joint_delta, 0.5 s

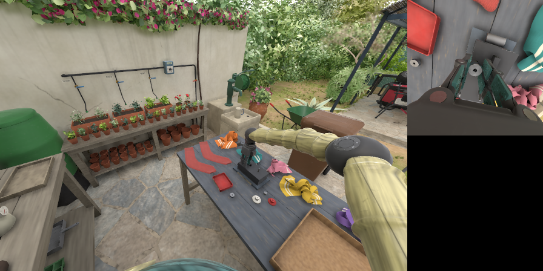R joints 101 -11 49 58 126 62 -17, 839 248 124, 0 0 -100, 95 -30 0, 26. Torso joints 743. Base. Camera 120 55 810, 65 51 -56, 62 -78 0

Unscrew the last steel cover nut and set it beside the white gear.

R576587465720472406573493 B500500500
